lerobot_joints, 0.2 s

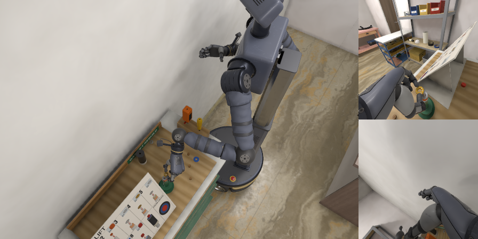R joints -42 12 -3 132 123 -48 -16, 265 -58 379, -5 96 28, 99 1 15, 96, tips 15 -12 123, 21 106 124, 4 106 125, -13 107 122, -28 104 102. L joints -34 33 27 120 -6 -98 135, 247 595 189, 36 34 -87, 69 -73 -1, 10, tips 17 -28 106, 18 -61 108, 6 -45 66, -10 -41 59, -21 -40 53. Torso joints 926. Camera -21 972 1500, 22 -46 -86, -92 -40 -2
{"right_j1.pos": -42.2, "right_j2.pos": 11.6, "right_j3.pos": -2.7, "right_j4.pos": 131.6, "right_j5.pos": 123.0, "right_j6.pos": -47.9, "right_j7.pos": -16.4, "right_grip.pos": 100, "right_thumb_x.pos": 14.9, "right_thumb_y.pos": -12.0, "right_thumb_z.pos": 123.1, "right_index_x.pos": 21.1, "right_index_y.pos": 105.7, "right_index_z.pos": 124.2, "right_middle_x.pos": 4.0, "right_middle_y.pos": 106.3, "right_middle_z.pos": 125.3, "right_ring_x.pos": -12.5, "right_ring_y.pos": 106.7, "right_ring_z.pos": 121.6, "right_little_x.pos": -28.1, "right_little_y.pos": 104.4, "right_little_z.pos": 102.2, "left_j1.pos": -34.3, "left_j2.pos": 32.8, "left_j3.pos": 26.6, "left_j4.pos": 119.5, "left_j5.pos": -5.6, "left_j6.pos": -98.1, "left_j7.pos": 134.7, "left_grip.pos": 10, "left_thumb_x.pos": 17.4, "left_thumb_y.pos": -28.0, "left_thumb_z.pos": 106.3, "left_index_x.pos": 18.2, "left_index_y.pos": -61.0, "left_index_z.pos": 108.2, "left_middle_x.pos": 6.3, "left_middle_y.pos": -44.6, "left_middle_z.pos": 66.4, "left_ring_x.pos": -9.9, "left_ring_y.pos": -41.4, "left_ring_z.pos": 59.1, "left_little_x.pos": -21.3, "left_little_y.pos": -40.5, "left_little_z.pos": 53.3, "t1.pos": 926.4}

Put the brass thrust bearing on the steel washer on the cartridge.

{"right_j1.pos": -42.3, "right_j2.pos": 11.6, "right_j3.pos": -2.6, "right_j4.pos": 131.6, "right_j5.pos": 123.0, "right_j6.pos": -47.9, "right_j7.pos": -16.4, "right_grip.pos": 100, "right_thumb_x.pos": 14.9, "right_thumb_y.pos": -12.0, "right_thumb_z.pos": 123.1, "right_index_x.pos": 21.1, "right_index_y.pos": 105.6, "right_index_z.pos": 124.2, "right_middle_x.pos": 3.9, "right_middle_y.pos": 106.3, "right_middle_z.pos": 125.3, "right_ring_x.pos": -12.6, "right_ring_y.pos": 106.7, "right_ring_z.pos": 121.6, "right_little_x.pos": -28.1, "right_little_y.pos": 104.3, "right_little_z.pos": 102.2, "left_j1.pos": -32.7, "left_j2.pos": 33.3, "left_j3.pos": 26.0, "left_j4.pos": 117.3, "left_j5.pos": -5.6, "left_j6.pos": -97.2, "left_j7.pos": 134.5, "left_grip.pos": 7, "left_thumb_x.pos": 17.0, "left_thumb_y.pos": -29.6, "left_thumb_z.pos": 105.3, "left_index_x.pos": 18.8, "left_index_y.pos": -56.9, "left_index_z.pos": 106.6, "left_middle_x.pos": 6.4, "left_middle_y.pos": -44.6, "left_middle_z.pos": 65.9, "left_ring_x.pos": -10.1, "left_ring_y.pos": -41.6, "left_ring_z.pos": 58.8, "left_little_x.pos": -20.9, "left_little_y.pos": -41.0, "left_little_z.pos": 52.7, "t1.pos": 926.4}
